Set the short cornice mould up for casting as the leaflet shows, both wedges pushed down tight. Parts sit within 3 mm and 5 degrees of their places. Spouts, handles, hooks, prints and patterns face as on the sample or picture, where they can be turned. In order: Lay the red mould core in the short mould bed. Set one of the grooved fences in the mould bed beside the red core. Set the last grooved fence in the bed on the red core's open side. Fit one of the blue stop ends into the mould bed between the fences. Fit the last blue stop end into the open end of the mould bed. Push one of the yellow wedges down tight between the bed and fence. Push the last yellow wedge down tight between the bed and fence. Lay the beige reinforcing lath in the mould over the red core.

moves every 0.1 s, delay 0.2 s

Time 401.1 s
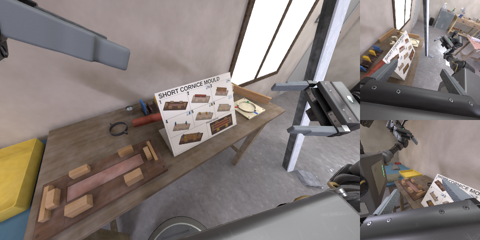C544 R566542310401507509507471595110e644600284 L484510298572550548557495418110e378503272

hold
R500499500 L500499500
R500495500e500495500 L500495500e500495500
R500490500e500490500 L500490500e500490500
R500485500e500485500 L500485499e500484500
R500481499e500481500 L500481499e500481500
R500476499e501476501 L500476499e500478500
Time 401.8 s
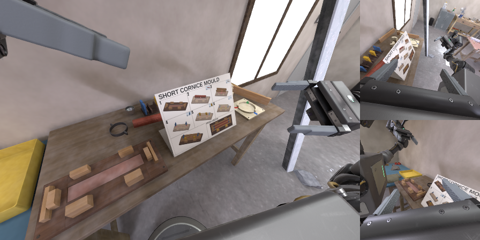C544 R566542310401506509507471595110e644599285 L484510299572550548557495418110e378501272

R500472500e502472502 L500472500e501475499
R500472500e502472502 L500472500e501475499
R500476500e500477500 L500476500e500477500
R499477500e500478500 L500477500e500478500
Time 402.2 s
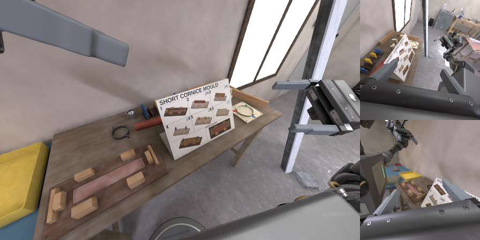C544 R566541310401507509507471595110e645597285 L484509298572550548557495418110e379500272

R499479500e499479500 L500479500e500478500
R500478500e500478500 L499478500e500478500
R500478500e499479499 L499478500e499478500
R500477500e500477500 L500477500e500477500
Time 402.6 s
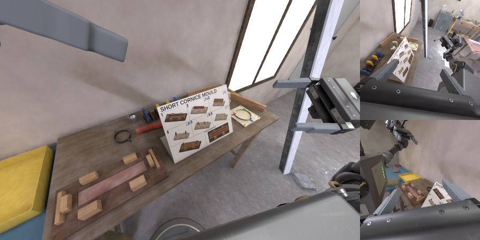C544 R566541310401507509507471595110e644597285 L484509298572550548557495418110e379500272

R500478500e499478500 L500478500e500477500
R500477500e500477500 L500477500e500477500
R500478500e500478499 L500478500e500478500
R500477499e501477500 L500477500e500477500
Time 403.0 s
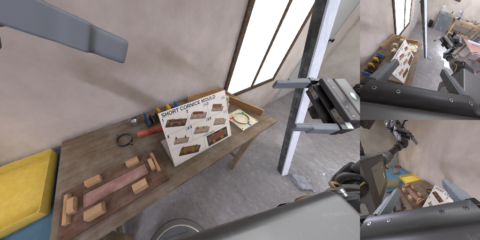C544 R566541310401507509507471595110e644597285 L484509298572550548557495418110e378501272

R500478499e500478500 L500478499e500478500
R500478500e499478500 L500478499e500478500
R500478500e499478500 L500478500e500478500
R500477500e500478500 L500477500e500477500
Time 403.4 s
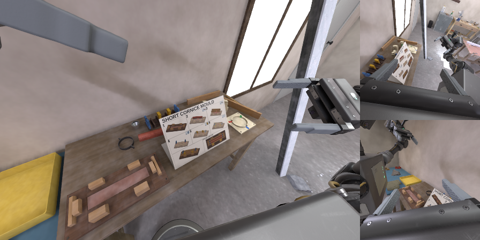C544 R566541310401507509507471595110e644599285 L484509298572550548557495418110e379502272

R500477500e500477500 L500477500e500477500
R500477500e500477500 L500477500e500478500
R500478500e500478500 L500478500e500478500
R499478500e500478500 L500478500e500478500
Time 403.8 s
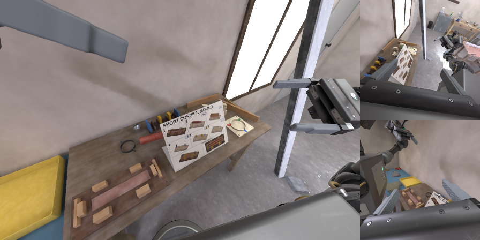C544 R566541310401507509507471595110e644597285 L484509298572550548557495418110e379501272

R499479500e499479500 L500479500e500478500
R500478500e500478500 L499478500e500478500
R500478500e499479499 L499479500e499478500
R500482499e498481498 L500482499e499479501
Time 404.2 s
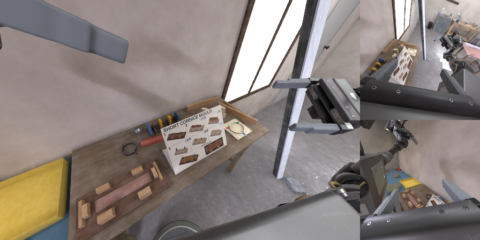C544 R566541310401507509507471595110e644597285 L484509299572550548557495418110e379501272

R500487499e498487498 L500487499e499484501
R500493500e499492499 L500492500e499491501
hold
hold
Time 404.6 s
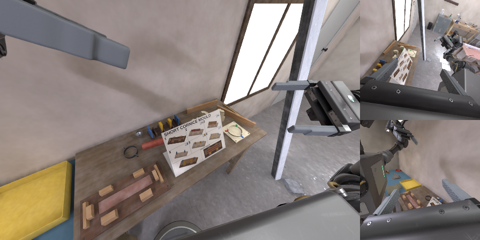C544 R566543310401506509507470595110e644600285 L484510298572550548557495418110e378502273

R500499500
hold
hold
hold
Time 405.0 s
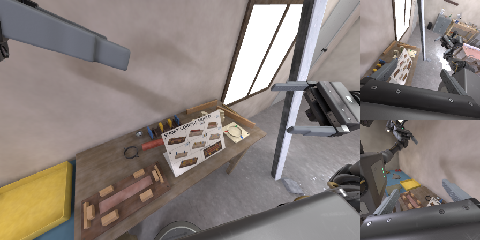C544 R566543310401506509507471595110e644600284 L484510299572550548557495418110e378503272

B507500501
B521500503
B536500505
B548500507
B555500508
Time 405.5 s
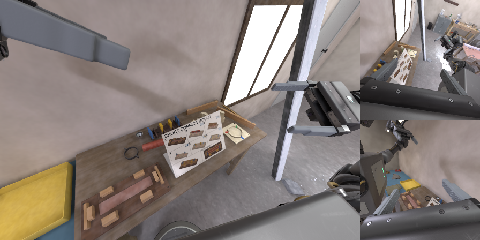C544 R566542310401506509507470595110e643600288 L484510299572550548557496418110e377503275

B559501509
B555501508
B548500506
B535500503
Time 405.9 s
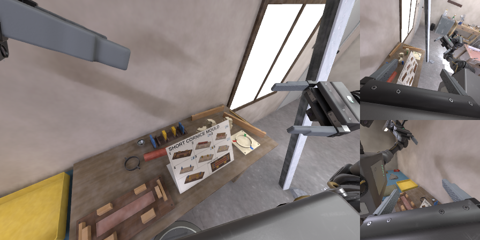C544 R566543310401507509507471595110e643600286 L484511299572550547557495418110e378502273

B520500503
hold
hold
hold
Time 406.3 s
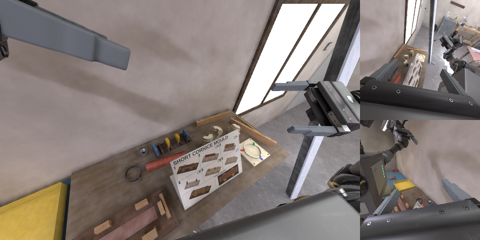C544 R566543310401507509507471595110e644600283 L484511298573550547557495418110e379502271

hold
hold
hold
hold
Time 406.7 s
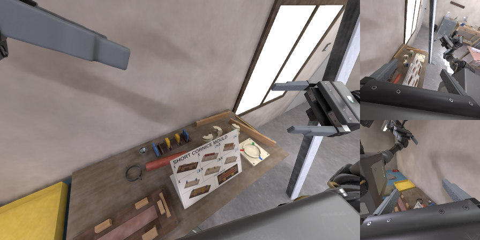C544 R566542310401506509507470595110e644600285 L484510298572550548557495418110e378503273

hold
hold
hold
hold
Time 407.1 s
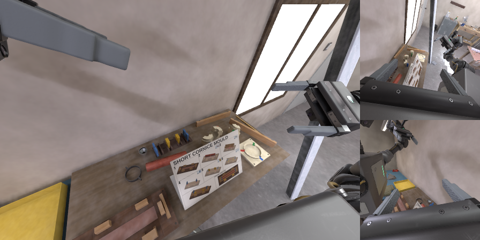C544 R566542310401506509507471595110e644600285 L484510299572550548557495418110e378503273

L499505503500500500470
L500511505
L500521508
L500530511499501501500
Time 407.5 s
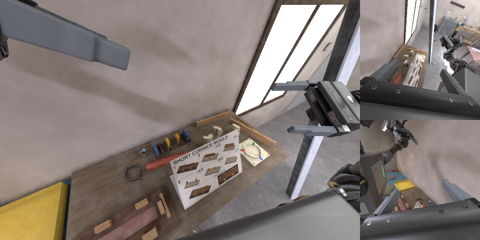C544 R566542310401507509507471595110e644600284 L484512299572550548557495418090e378503273

L500543517498501502500
L500551522498502504500
L501556524497502505500
L501557524496503506500
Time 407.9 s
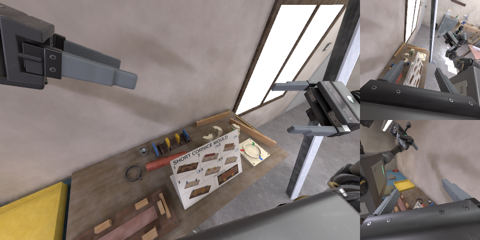C544 R566542310401507509507471595110e644600285 L484525304572552546556495418080e377513280

L502557522496503507500
L502558520496504508500
L502558519497504507500
L502559519497503507500e508535518
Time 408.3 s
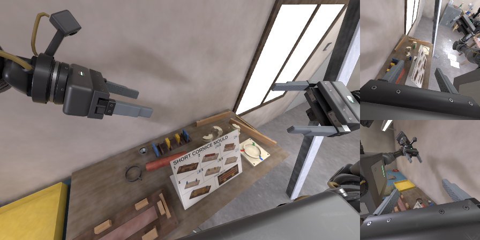C544 R566542310401507509507471595110e644600284 L485547313569560540553496415080e379526289

L501559519497503507500e509533515
L501558519496503508500
L500559518496503508500
L500558517497503507500
